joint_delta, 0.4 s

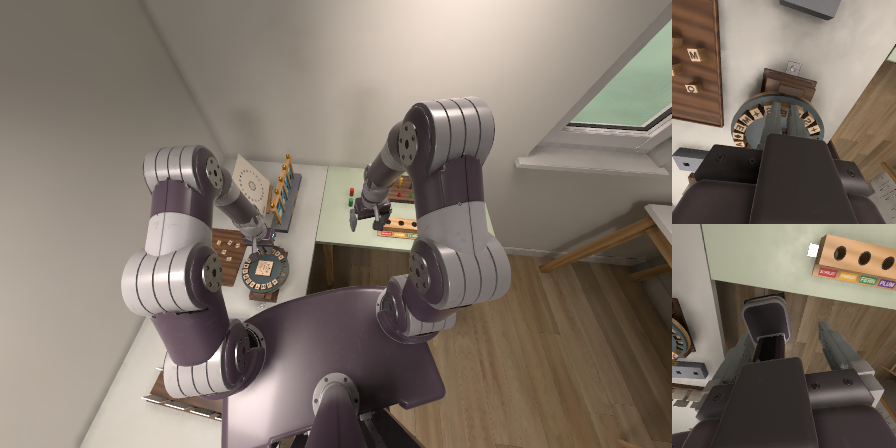R joints 4 4 39 110 0 27 -4, 357 -208 1008, 0 0 -100, 0 -100 0, 94. L joints -6 36 28 104 0 12 -10, 401 151 892, 0 0 -100, -27 -96 0, 12. Torso joints 784. Base. Camera 8 -16 1644, 50 -12 -86, -23 -97 0

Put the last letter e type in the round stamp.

R500500500500500501500500 L500503501498500499500515 B500500500
